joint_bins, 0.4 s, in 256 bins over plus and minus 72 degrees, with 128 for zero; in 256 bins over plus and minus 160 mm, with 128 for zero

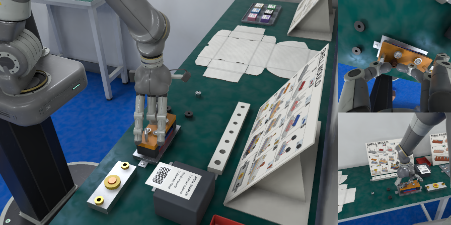R joints -27 13 -12 126 -12 48 71, 462 99 77, 1 -4 -100, 36 -93 4, 11, tips 0 -20 158, 30 112 167, 0 15 160, -30 116 164. Torso joints 668. Camera 870 -525 670, -40 68 -61, 88 47 -5

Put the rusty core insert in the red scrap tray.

127 124 128 126 125 135 127 0 128 130 128 128 123 132 128 125 127 128 118 135 128
